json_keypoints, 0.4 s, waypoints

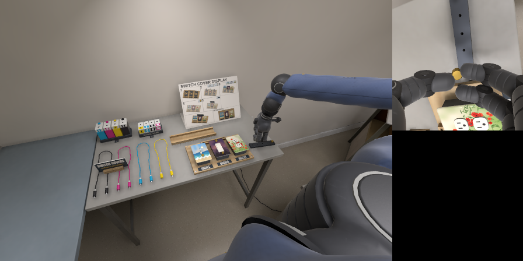R 517 -714 951, 15 -13 -98, -82 54 -20, 3, tips 0 -15 158, 15 12 161, -15 8 159. Base. Head -32 43. Camera 123 -55 1638, 62 -38 -69, -53 -85 0
{"arm": {"points": [498.4, -698.5, 1068.7, 526.2, -720.1, 953.4, 507.4, -707.8, 948.9], "thumb": [0.0, -15.0, 158.0], "index": [15.2, 12.5, 160.6], "middle": [-15.2, 8.3, 158.6]}, "base": [0.0, 0.0, 0.000], "head": [-0.557, 0.750]}

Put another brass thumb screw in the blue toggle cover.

{"arm": {"points": [545.6, -551.5, 1092.8, 582.1, -578.6, 981.3, 571.2, -562.8, 975.7], "thumb": [0.0, -13.3, 157.2], "index": [15.2, 7.7, 158.5], "middle": [-15.2, 9.0, 158.9]}}
